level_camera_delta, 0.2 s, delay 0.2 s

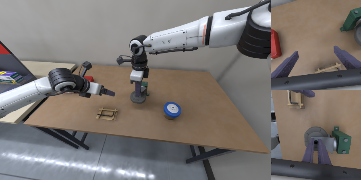R 17 392 358, 0 100 0, 25 0 97, 12. L -191 403 373, 16 82 55, 96 0 -28, 121. Base. Head 0 46. Camera 520, 0 72 69, 100 0 0

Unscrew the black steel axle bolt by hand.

R500500500500401500494 L500500500 B500500500 E500500
